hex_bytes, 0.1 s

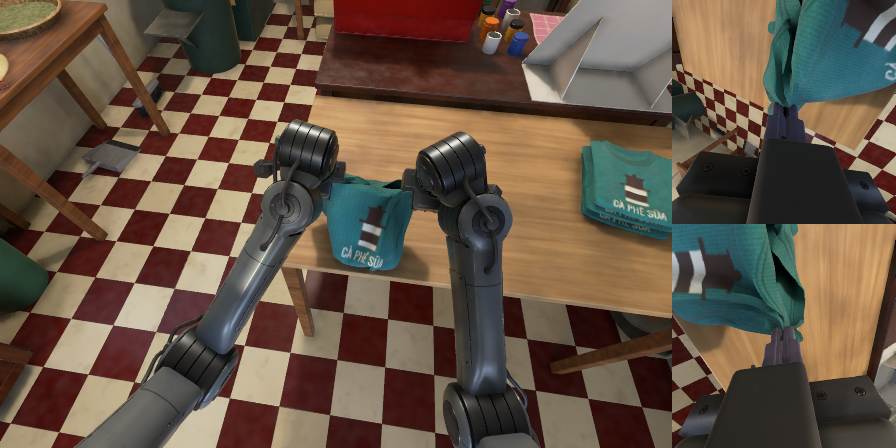R 164 500 387, 6 88 47, 13 -47 87, 2. L -24 501 415, 7 88 47, -13 47 -87, 4. Base. Head 8 58. Camera 1435, 0 85 53, 100 0 0

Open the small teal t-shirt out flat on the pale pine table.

80B7FD7D97EA7EB7F4FFF8047FC7CF8178177F3EEB800800800800800
